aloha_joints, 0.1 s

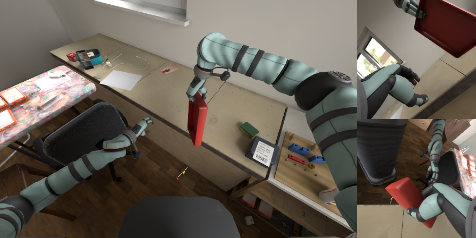R joints 83 39 -66 81 127 -103 -15, 505 -87 1029, 11 -41 -91, -24 87 -42, 3, tips 15 28 103, 17 43 104, 6 42 102. L joints 16 45 -42 109 -6 -27 64, 484 142 869, 51 -28 -81, -72 38 -58, 35, tips 12 -15 104, 18 -63 105, 4 -63 105. Torso joints 298. Base. Head 0 48. Camera 111 2 1419, 61 0 -79, 0 -100 0
[0.287, 0.784, -0.727, 1.906, -0.107, -0.465, 1.122, 0.44, 0.012, -0.015, 0.104, 0.018, -0.063, 0.105, 0.004, -0.063, 0.105, 1.455, 0.680, -1.145, 1.414, 2.216, -1.805, -0.259, 0.03, 0.015, 0.028, 0.103, 0.017, 0.043, 0.104, 0.006, 0.042, 0.102, 0.298, 0.000, 0.000, 0.000, 0.000, 0.838]

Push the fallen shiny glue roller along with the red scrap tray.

[0.291, 0.781, -0.730, 1.903, -0.105, -0.470, 1.121, 0.44, 0.013, -0.016, 0.104, 0.018, -0.063, 0.105, 0.004, -0.063, 0.105, 1.453, 0.682, -1.143, 1.411, 2.217, -1.805, -0.264, 0.00, 0.016, 0.056, 0.090, 0.017, 0.035, 0.101, 0.004, 0.030, 0.094, 0.298, -0.030, 0.042, 0.074, 0.000, 0.838]
